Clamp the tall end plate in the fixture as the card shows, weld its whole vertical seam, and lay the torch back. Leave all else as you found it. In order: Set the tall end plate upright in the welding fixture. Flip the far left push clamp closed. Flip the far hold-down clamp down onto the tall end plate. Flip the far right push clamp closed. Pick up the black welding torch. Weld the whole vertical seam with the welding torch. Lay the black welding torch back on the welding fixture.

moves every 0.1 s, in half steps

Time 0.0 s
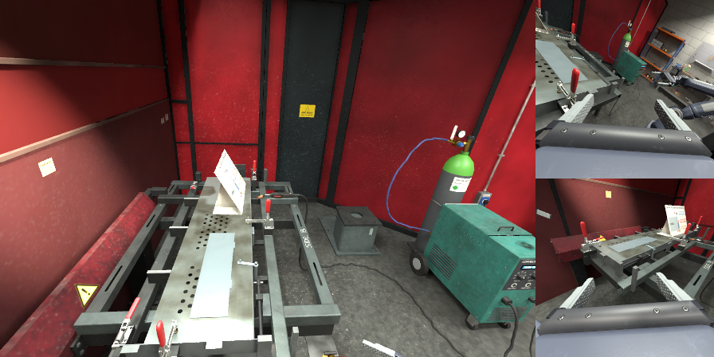C524 R561653335423525558557488581110e591615228 L438635309578523559563465430110e453606227

hold
R500498500 L500496500
R500492500e500492500 L500490500e500492500
R502482500e500482500 L502482500e500482500
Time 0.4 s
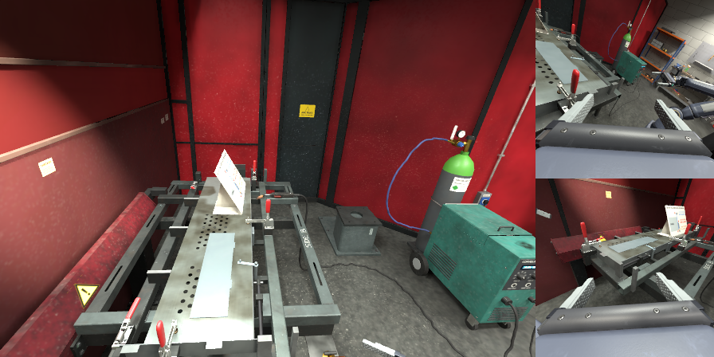C524 R561652335423525558557488581110e591615228 L437633309578523559563465430110e453606227

R502472500e500470500 L502474500e500470500
R502466500e500464500 L502466498e500464500
R500458498e500460500 L500458498e500460500
R500448498e498458498 L500448500e500456498
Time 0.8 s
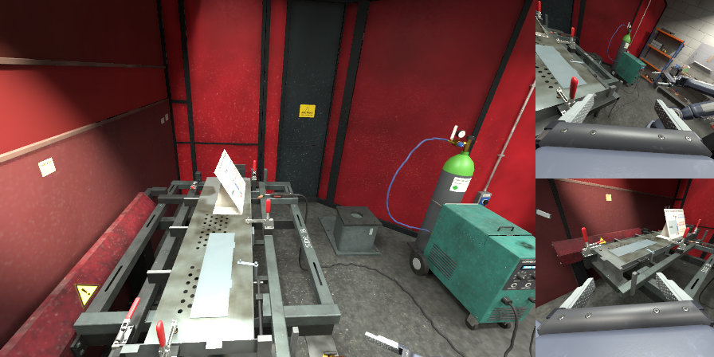C524 R561644335423525558557488581110e591608228 L437626309578523559563465430110e453599227

R500444500e498458496 L502444500e500456498
R502450500e500458500 L502450500e502456500
R502456500e500456500 L500456500e500456500
R502456500e500456500 L500456500e500456500
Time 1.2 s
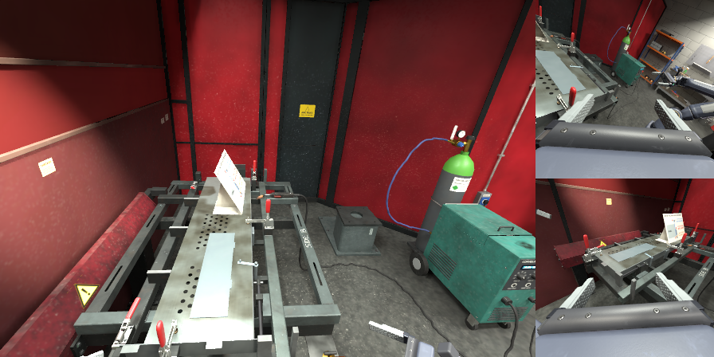C524 R561635335423525558557488581110e590599228 L437617309578523559563465431110e453590227

R500456500e500456500 L502456500e500456500
R500456500e500456500 L500454498e500456500
R500456498e500456500 L500454498e500456500
R502456500e500456500 L502456500e500456500
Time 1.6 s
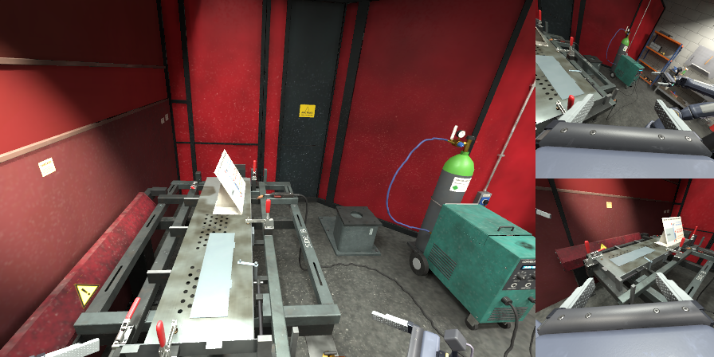C524 R561625335423525558557488581110e590590228 L437606309578523559563465430110e453581227

R502454500e500456500 L502454500e500456500
R502456500e500456500 L502456500e500456500
R500458498e500456500 L502456500e500456500
R500456498e500456500 L500456500e500456500
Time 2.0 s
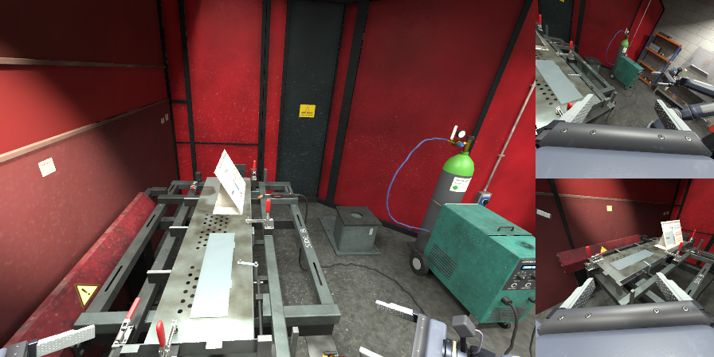C524 R561617335423525558557488581110e590581228 L438598309578523559563465430110e453572227

R502456500e500456500 L500458500e500456500
R502454500e500456500 L500454500e500456500
R502458500e500456502 L502456500e500456500
R500456500e500456500 L502456498e500456500
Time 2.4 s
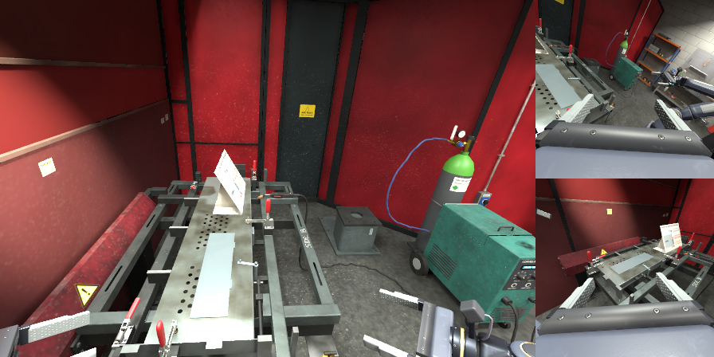C524 R561608335423525558557488581110e590572228 L437589309578523559563465430110e453563227

R500456500e500456500 L502456498e500456500
R500456500e500458500 L500456500e500456500
R502456500e500456500 L500454500e500456500
R502458500e502456500 L502458500e500456500
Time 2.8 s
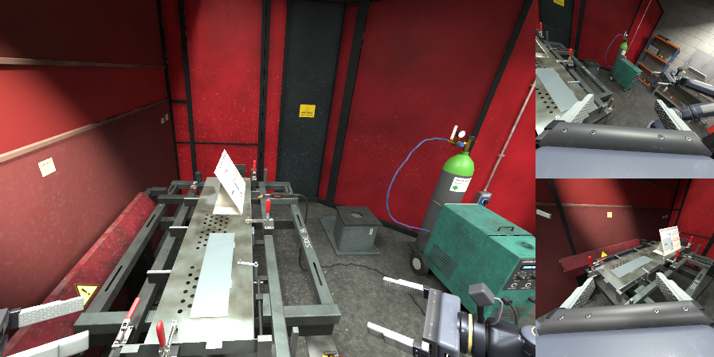C524 R561598335423525558557488581110e590562228 L437579309578523559563465430110e453554227

R502456498e500456500 L502456500e500456500
R500456498e500456500 L502456500e500456500
R500456500e500456500 L500456498e500456500
R500456500e500456500 L500456498e500456500
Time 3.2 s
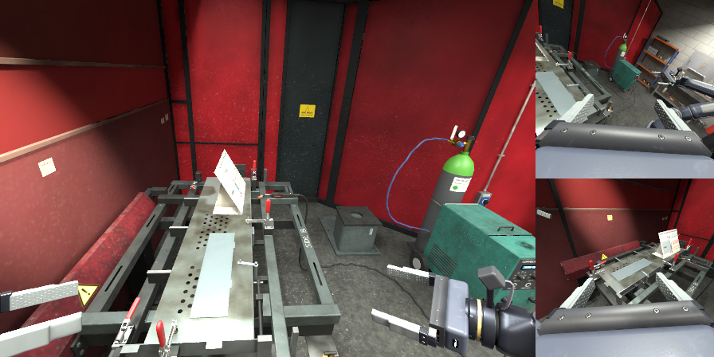C524 R561589335423525558557488581110e590553228 L437570309578523559563465430110e453545227

R502456500e500454502 L500456500e500456500
R502466500e502456502 L502464500e500456502
R502474500e504462504 L502474500e498464502
R500484500e502476502 L500484500e498478500
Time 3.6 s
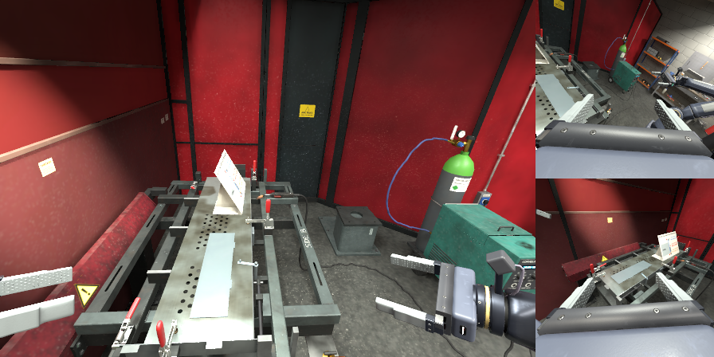C524 R561582335423525558557488581110e591545228 L437564309578523559563465430110e453536227

hold
hold
hold
hold
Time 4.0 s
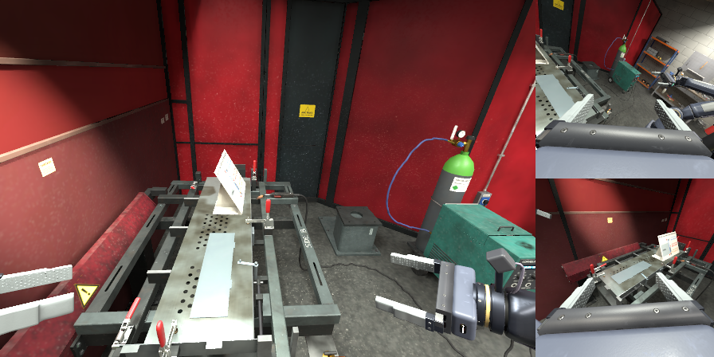C524 R561582335423525558557488581110e591543228 L437563309578523559563465430110e452535227

hold
B499495503
B498486507
B498476513
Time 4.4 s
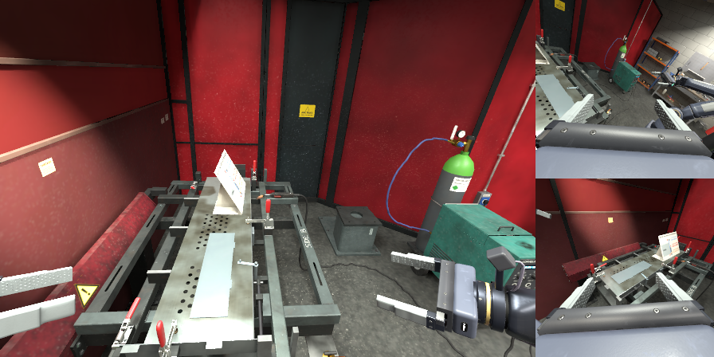C524 R562581336422525557556488582110e593543229 L439563308577522560564465431110e455535227

R510500500 B497466518
B496457523
B495450526
B494443530
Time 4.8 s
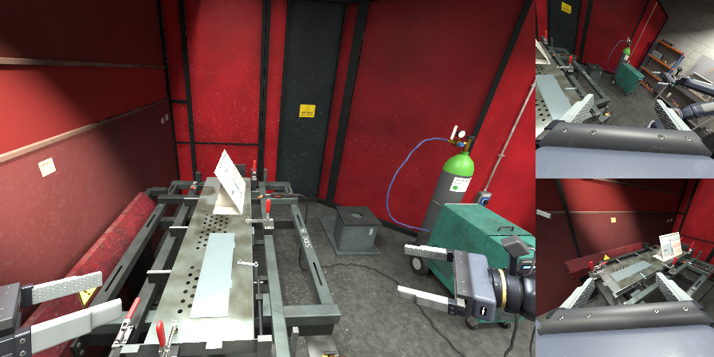C524 R574582343418525552551488585110e610543237 L453563306573523565568465436110e472535227

B494436534
L506498500 B494432536
B494428538
B494428538
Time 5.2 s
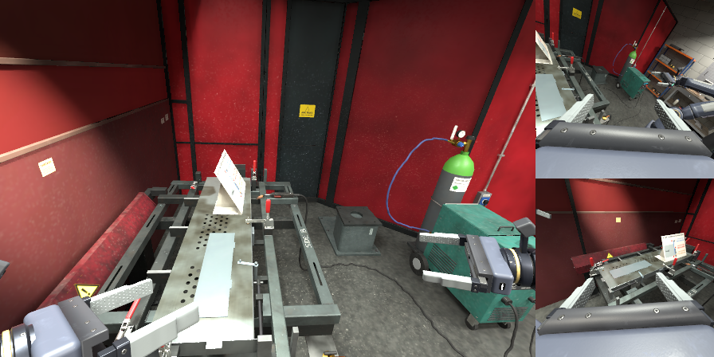C524 R591582354413525543541488590110e636543252 L475563305566523572575465443110e500535228

B494429538
B494430537
B494432536
B494438533
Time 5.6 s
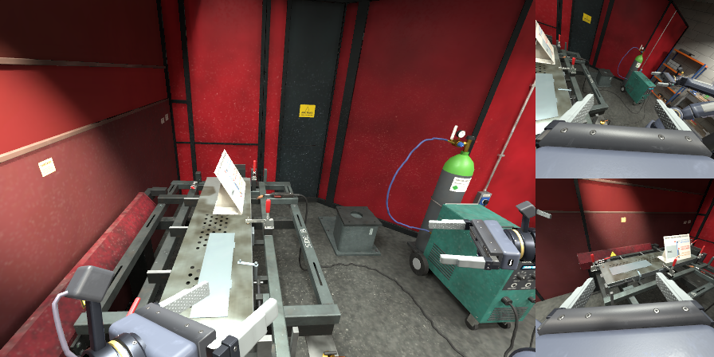C524 R606582368409525534532488594110e662543271 L496563307558523579580465451110e530535232

B495444530
B495452525
B496460521
B496467517
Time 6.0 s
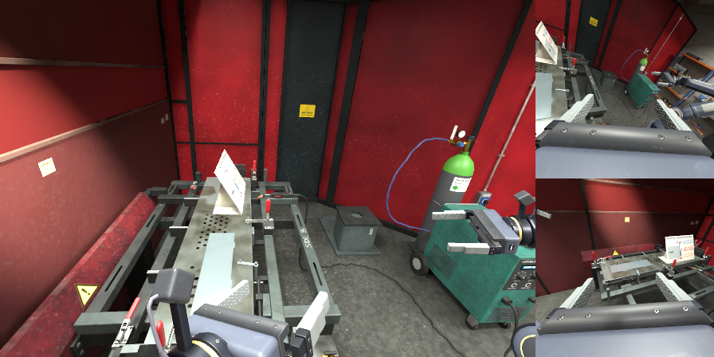C524 R616582377407525527525488596110e680543286 L510563309552523582583465457110e551535237

B498478512
B499489506
B500494503
B499491505
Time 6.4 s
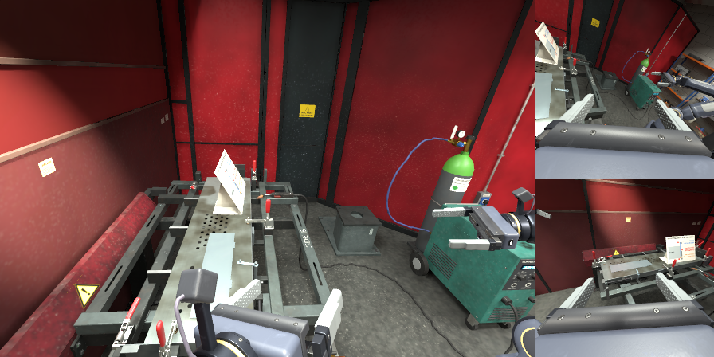C524 R617582380407525525523488597110e685543291 L513563309550523583584465459110e557535239

B498481510
B496470515
B496460520
B495453524
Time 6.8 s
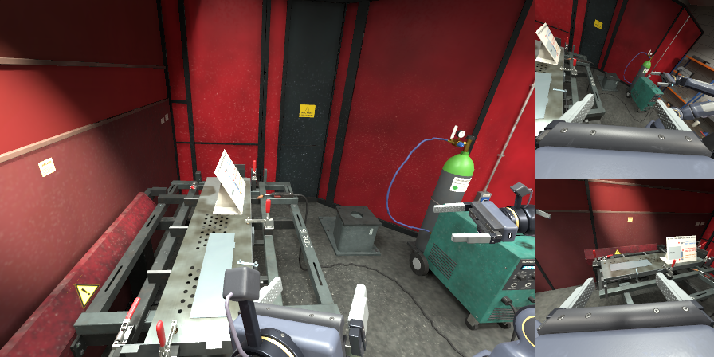C524 R624582387406525521519488597110e694543300 L523563312546523586586465462110e568535243

B495445528
B494439531
B494433535
B494431535
